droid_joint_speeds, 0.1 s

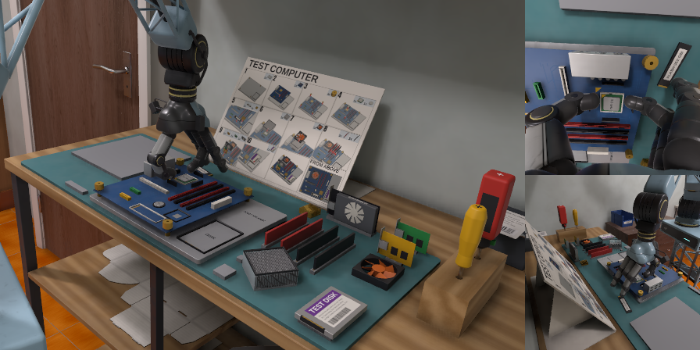R joints -34 31 -1 105 0 44 21, 594 362 47, 0 0 -100, 97 22 0, 38, tips 0 -32 157, 30 103 171, 0 29 160, -30 106 171. Torso joints 464. Base. Camera 79 -598 514, 57 72 -39, 80 -59 8

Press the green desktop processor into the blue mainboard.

[0.07, -0.06, 0.04, -0.06, -0.02, 0.14, -0.15, 0.74, 0.000, 0.010, -0.007, 0.000, 0.029, -0.015, 0.000, 0.000, 0.000, 0.000, 0.023, -0.019, 0.000, 0.000, 0.000, 0.00]
